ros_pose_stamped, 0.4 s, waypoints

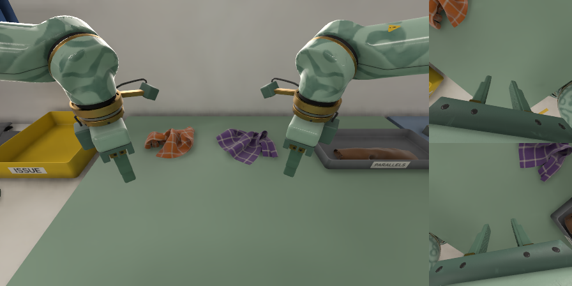R 511 -164 1020, 10 -1 -99, 86 -51 9, 46. L 487 175 1026, 9 0 -100, -85 -51 -8, 40. Base. Head 0 36. Camera 192 0 1298, 81 0 -59, 0 -100 0
right_pose: {position: {x: 0.5107, y: -0.1638, z: 1.0202}, orientation: {x: 0.867, y: 0.496, z: 0.043, w: 0.029}}
right_gripper: {position: 0.0456}
left_pose: {position: {x: 0.4872, y: 0.1750, z: 1.0258}, orientation: {x: -0.869, y: 0.492, z: -0.040, w: 0.022}}
left_gripper: {position: 0.0401}
base: {forward: 0.0000, left: 0.0000, turn_left: 0.000}
head: {pan: 0.001, tilt: 0.627}

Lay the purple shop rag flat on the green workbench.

right_pose: {position: {x: 0.5760, y: -0.1383, z: 1.0011}, orientation: {x: 0.948, y: 0.299, z: 0.104, w: 0.032}}
right_gripper: {position: 0.0356}
left_pose: {position: {x: 0.4875, y: 0.1751, z: 1.0255}, orientation: {x: -0.869, y: 0.492, z: -0.040, w: 0.022}}
left_gripper: {position: 0.0407}
base: {forward: 0.0002, left: 0.0000, turn_left: 0.000}
